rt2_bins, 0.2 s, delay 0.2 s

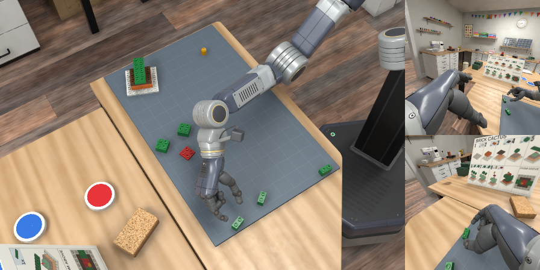R 697 -163 67, 0 67 -74, 100 0 -1, 26, tips 15 19 124, 15 75 125, 6 43 75, -10 41 66, -21 39 60. L 427 105 286, 51 -57 -64, -85 -42 -30, 96, tips 15 12 123, 21 -106 124, 4 -106 125, -13 -107 122, -28 -104 102. Base. Camera 1055 90 1125, -39 -35 -85, -63 78 -4

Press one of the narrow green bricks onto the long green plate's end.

0 129 130 126 128 128 128 187 128 128 128 128 128 128 128 128 128 128 128 128 128 128 128 128 128 128 128 128 128 0 128 128 128 128 128 128 128 128 128 128 128 128 128 128 128 128 128 128
